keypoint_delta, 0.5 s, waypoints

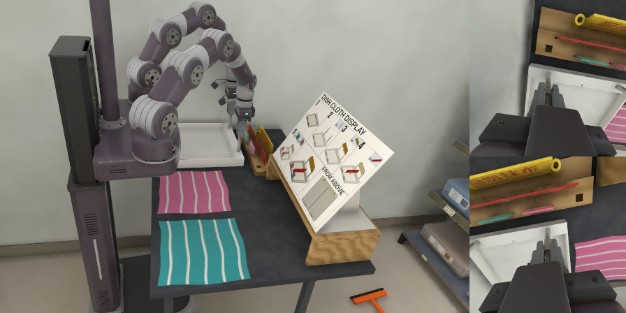R 84 636 1244, -1 100 0, 20 0 -98, 15. L 40 636 1460, 2 100 0, 20 0 -98, 15. Base. Camera 767, 5 52 85, 100 -9 0

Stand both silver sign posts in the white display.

R500513500503500486497500514 L500513500498500515504500486 B500500500
